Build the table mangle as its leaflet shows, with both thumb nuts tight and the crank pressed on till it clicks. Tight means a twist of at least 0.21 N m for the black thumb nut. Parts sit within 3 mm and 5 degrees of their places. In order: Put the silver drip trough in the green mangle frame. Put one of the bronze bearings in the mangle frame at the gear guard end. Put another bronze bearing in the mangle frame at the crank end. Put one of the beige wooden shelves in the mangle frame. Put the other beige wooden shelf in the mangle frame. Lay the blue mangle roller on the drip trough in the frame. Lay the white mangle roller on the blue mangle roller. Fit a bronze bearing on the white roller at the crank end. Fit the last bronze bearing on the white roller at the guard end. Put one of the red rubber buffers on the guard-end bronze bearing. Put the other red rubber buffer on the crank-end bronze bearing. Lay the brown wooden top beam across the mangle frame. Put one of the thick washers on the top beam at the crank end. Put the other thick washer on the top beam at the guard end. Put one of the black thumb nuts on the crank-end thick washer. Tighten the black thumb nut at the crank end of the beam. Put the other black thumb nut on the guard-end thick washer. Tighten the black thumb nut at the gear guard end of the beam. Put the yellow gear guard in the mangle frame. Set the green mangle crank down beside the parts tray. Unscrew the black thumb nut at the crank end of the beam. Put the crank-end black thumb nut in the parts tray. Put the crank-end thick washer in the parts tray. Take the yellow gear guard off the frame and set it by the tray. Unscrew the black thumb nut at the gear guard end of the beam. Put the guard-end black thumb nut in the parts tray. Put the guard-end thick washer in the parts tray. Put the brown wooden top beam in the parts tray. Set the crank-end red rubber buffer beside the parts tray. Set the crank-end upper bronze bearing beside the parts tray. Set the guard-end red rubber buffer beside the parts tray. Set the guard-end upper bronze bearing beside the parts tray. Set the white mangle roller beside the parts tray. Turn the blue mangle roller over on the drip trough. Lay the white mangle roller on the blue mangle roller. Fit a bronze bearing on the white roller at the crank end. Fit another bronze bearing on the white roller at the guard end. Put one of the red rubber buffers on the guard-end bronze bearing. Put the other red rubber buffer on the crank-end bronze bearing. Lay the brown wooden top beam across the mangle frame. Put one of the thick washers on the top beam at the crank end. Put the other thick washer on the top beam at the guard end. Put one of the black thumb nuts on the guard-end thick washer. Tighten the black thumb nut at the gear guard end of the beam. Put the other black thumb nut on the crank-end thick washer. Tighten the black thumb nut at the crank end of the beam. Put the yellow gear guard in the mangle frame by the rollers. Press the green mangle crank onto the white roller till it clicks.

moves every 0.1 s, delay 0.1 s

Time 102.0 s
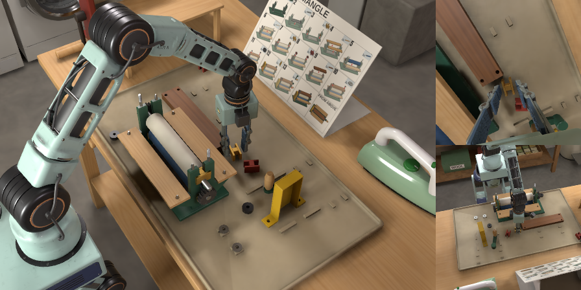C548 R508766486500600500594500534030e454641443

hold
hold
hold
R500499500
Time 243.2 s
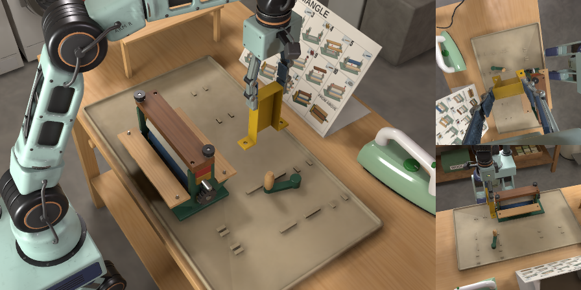C548 R515684457500600500420500439067e438623419

R456501532501501501500
R457500531
R457500531
R457500532500500501500
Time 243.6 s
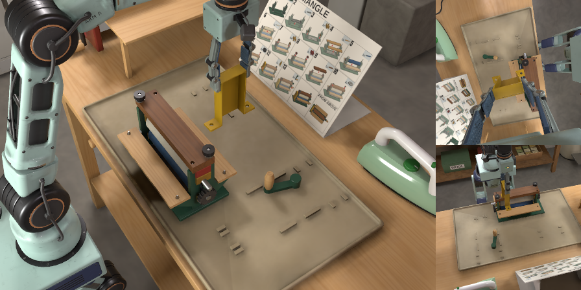C548 R499684469500600500420500440067e427620417

R456500532
R456500532
R456500531500501501500
R457500531
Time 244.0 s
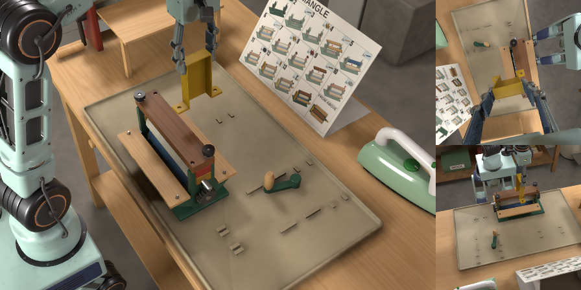C548 R480684482500600499419499441067e422618417

R457500532
R457500532
R457501532501501500500
R457503531
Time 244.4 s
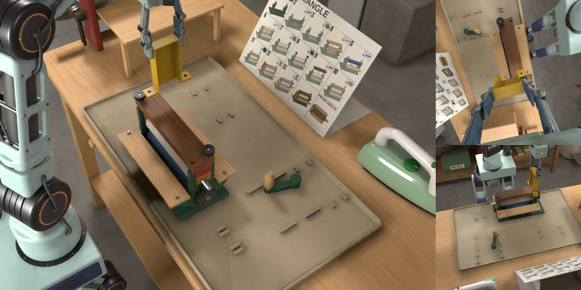C548 R461685496500600499419499442067e419619419

R458507530
R463519527
R470532522
R481543514500501501500
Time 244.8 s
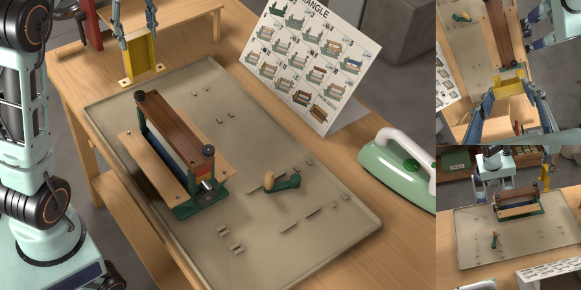C548 R444695509500600499419500442067e418620424

R491550506
R498553502
R500552500
R500552499
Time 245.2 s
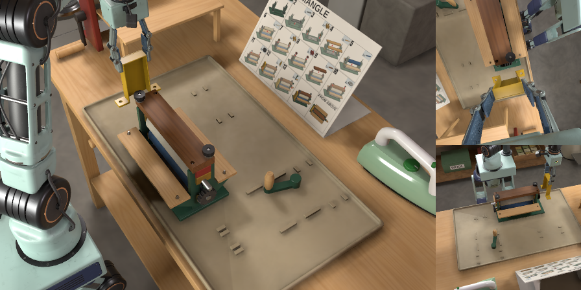C548 R442718510499600499418499443067e419621429

R501549498501501500500
R507536490
R512521482
R512508482500500500500
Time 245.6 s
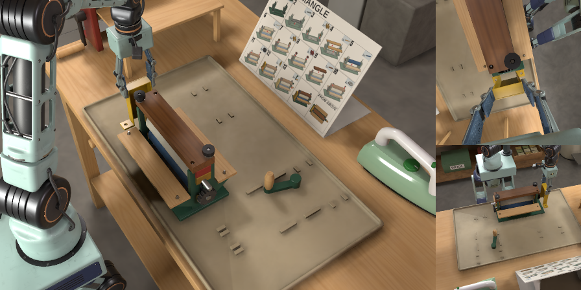C548 R445732506499600500418499443067e421622431

R508503487
R505501493
R503501496
R502500498
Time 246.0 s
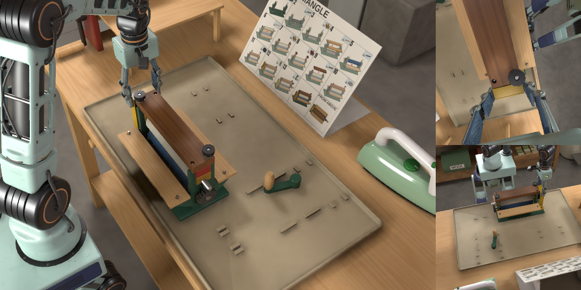C548 R448733502499600500418499443067e421622429

hold
R500499499
hold
hold
hold
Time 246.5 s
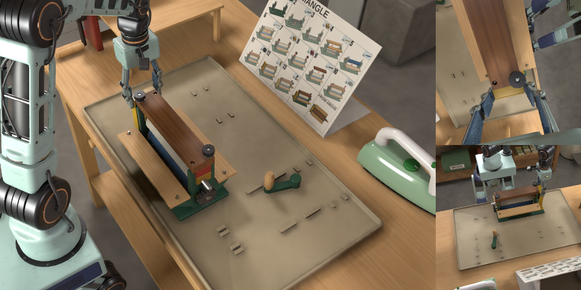C548 R448733501499600500418499443067e421621429

R500501500
R499503499
R499504499
R499504499
R500504499
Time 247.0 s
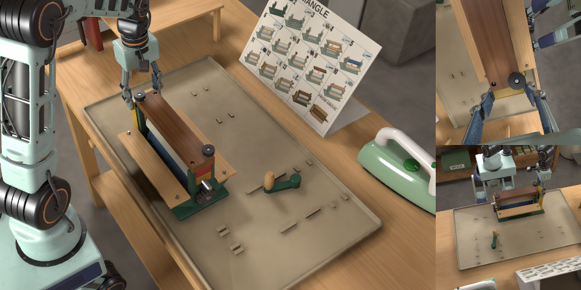C548 R447735501499600500418499443067e421622429

R500505500
R500505500
R500505500
R500504500500500499500
